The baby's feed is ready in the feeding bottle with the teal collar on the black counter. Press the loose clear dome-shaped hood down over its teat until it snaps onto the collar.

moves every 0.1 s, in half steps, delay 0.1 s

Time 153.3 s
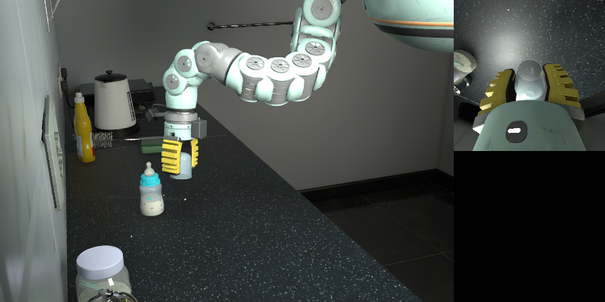C519 R471596504494599488545513589042e512546489

R435492589494500504500e434490586
R437494589494500504500
R446498584
R455500572497502503500
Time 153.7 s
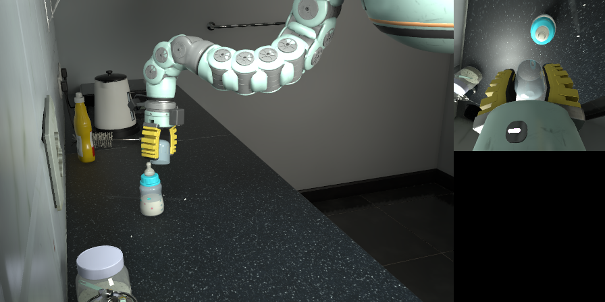C519 R457595522492598484544518588042e497544508

R468502554497502503500
R478502539497502503500
R489502517
hold
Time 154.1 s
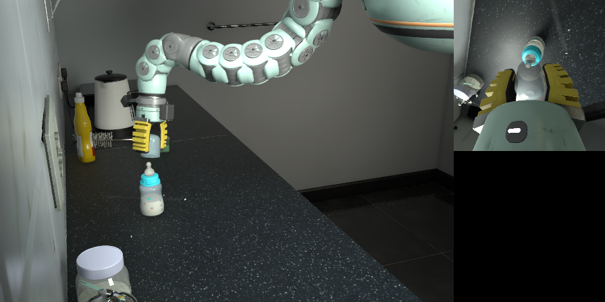C519 R451595532491598482544520587042e492543523

R499500497
hold
R500500500
R501512498
R500526496
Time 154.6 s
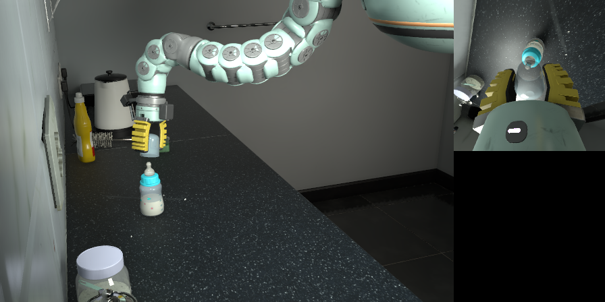C519 R450595532490598482544521587042e491543524

R500536496
R499538497
R498534499
R501526498
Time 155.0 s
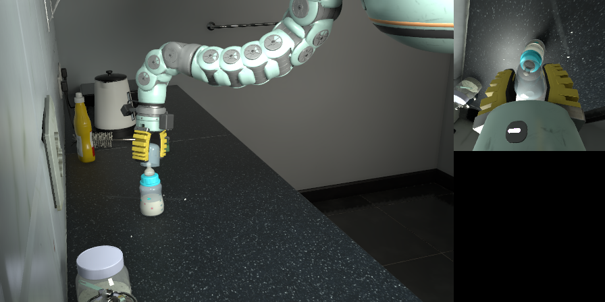C519 R450602531491598482544521587042e492546526

R500518500
R498514499
R496508494503500499500
R494504489505500498500
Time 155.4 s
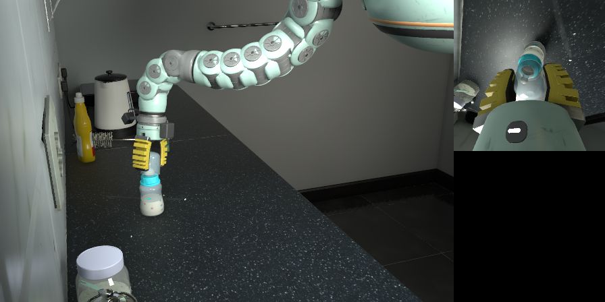C519 R450606531490598482544521587043e492548527

R494506487516500491500
R497512492525500486500
R497514497524500488500
R499514504517500494505
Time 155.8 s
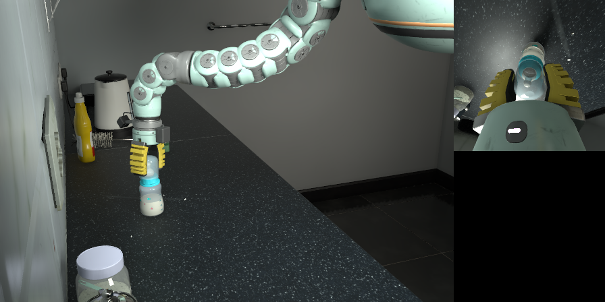C519 R449608529497600492545508589043e490547525

R501510503508500497500
hold
hold
hold
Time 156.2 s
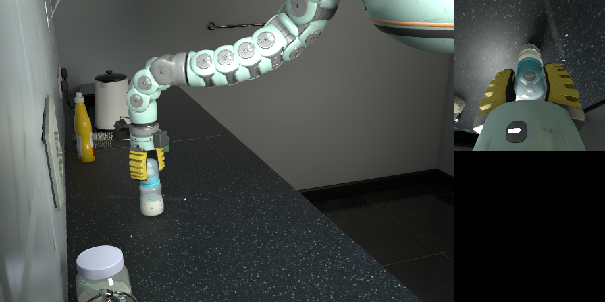C519 R449610529500600500545500589043e488547524

hold
R500502500500500500529
hold
hold
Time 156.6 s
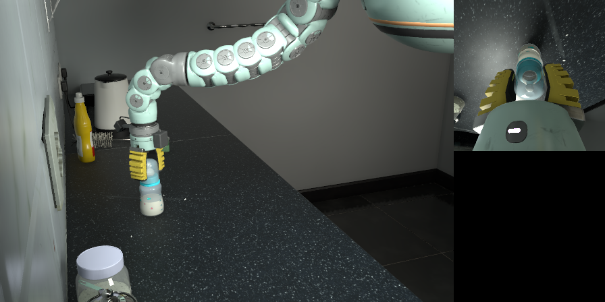C519 R449610529500600500545500589043e488547524

hold
hold
R500500500
hold
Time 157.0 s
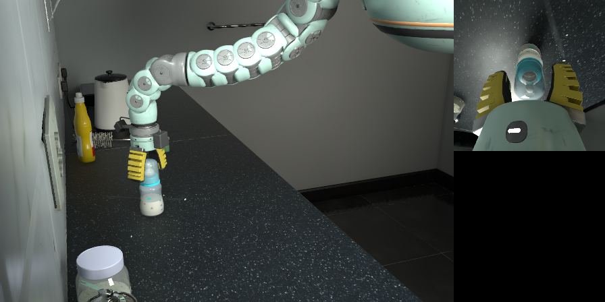C519 R449610529500600500545500589066e488547524

hold
R500502500
R500504500
R500510500
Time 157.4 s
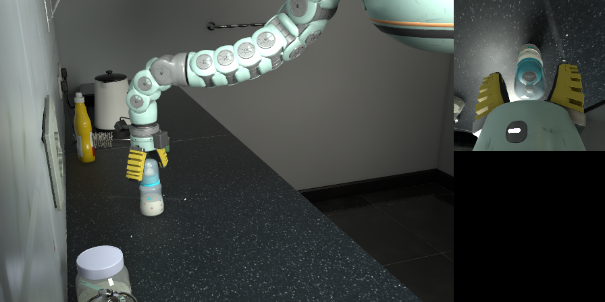C519 R449611529500600500545500589072e488547524

R498518499
R498524499
R500526500
R503524499
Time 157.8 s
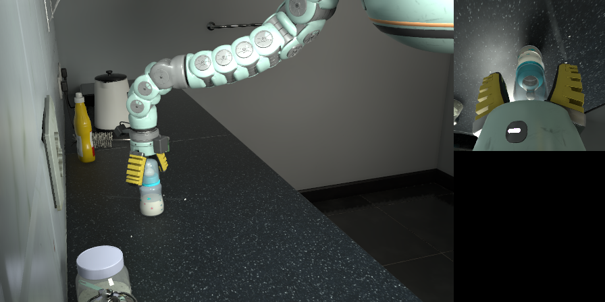C519 R449614529500600500545500589072e487548526

R501522498e494500510
R500518500e494498510
R502518501e497500507
R509520499e500504504
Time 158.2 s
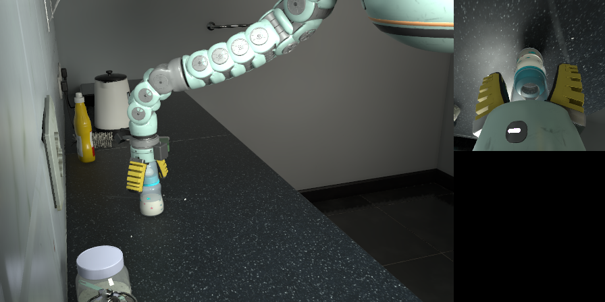C519 R448618529500600500545500589072e485547528

Re501506503
hold
hold
R510498495501500498466
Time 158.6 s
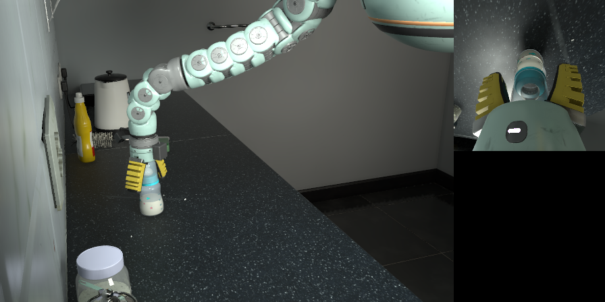C519 R448618529499600500545500589072e485547529

R510474495
R503458499
R499460504
R501480503
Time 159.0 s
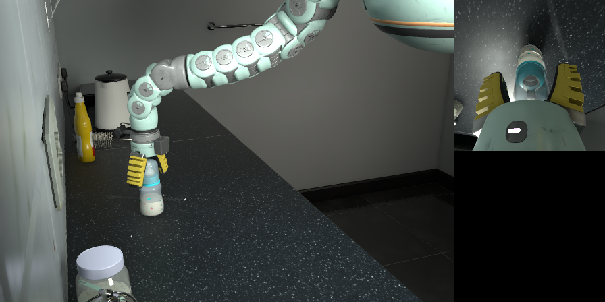C519 R449613529499600500545500589068e488547525

hold
hold
hold
hold
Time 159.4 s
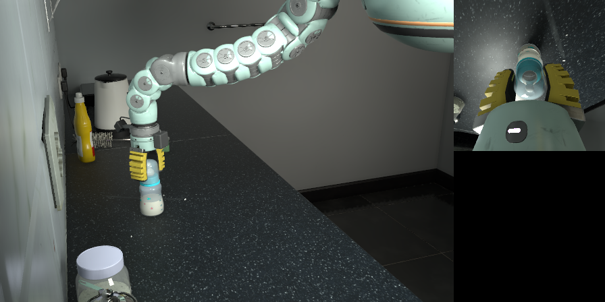C519 R449610529500600500545500589044e488547524

hold
R500492500500500500494
R500486500
R500488500
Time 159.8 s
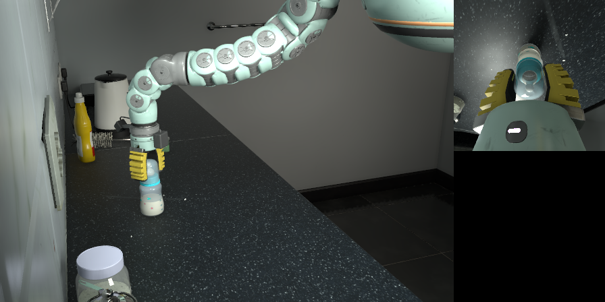C519 R449610529500600500545500589043e488546524

hold
hold
hold
hold
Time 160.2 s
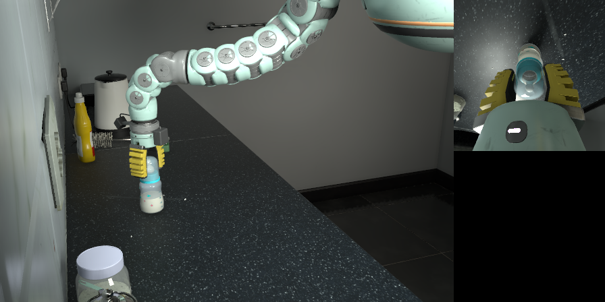C519 R449608529500600500545500589043e488546523

hold
R500506500
R500514500
R500510500
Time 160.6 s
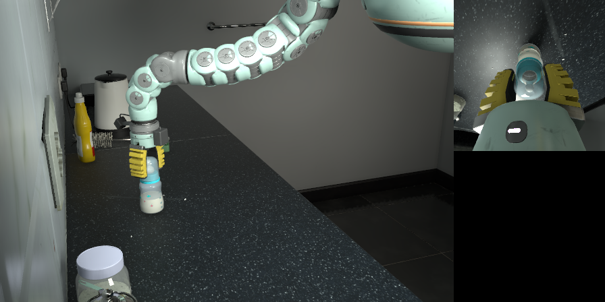C519 R449609529500600500545500589043e488546524

hold
hold
hold
hold
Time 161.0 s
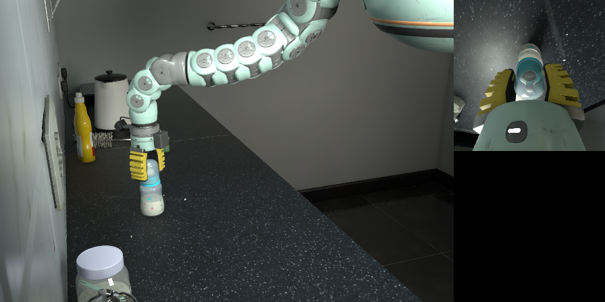C519 R449610529500600500545500589043e488547524

R500502500500500500528
hold
hold
hold
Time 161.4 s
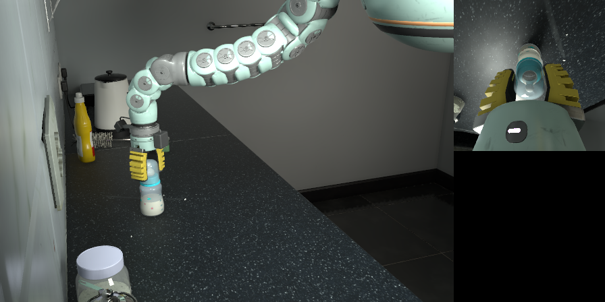C519 R449610529500600500545500589043e488547524

hold
hold
hold
hold
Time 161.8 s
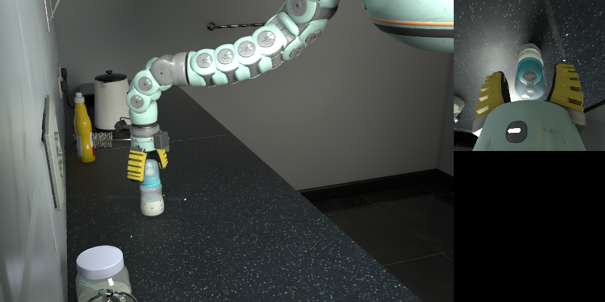C519 R449611529500600500545500589070e488547524

R500490500
R500476500
R498458499
R499442497
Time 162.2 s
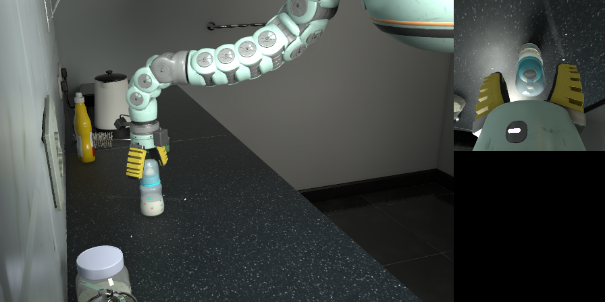C519 R449608529500600500545500589071e488546523

R499430497
R501428498
R501436498e498462489
R500448500
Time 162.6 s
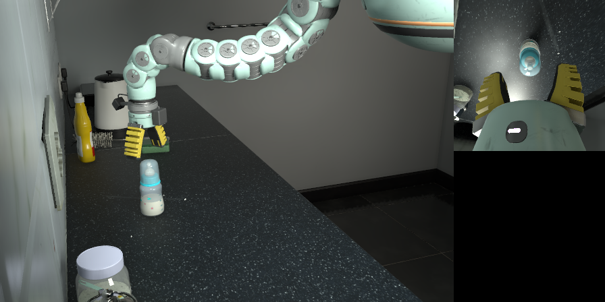C519 R449594529500600500545500589071e488540518

R500466500
hold
hold
hold
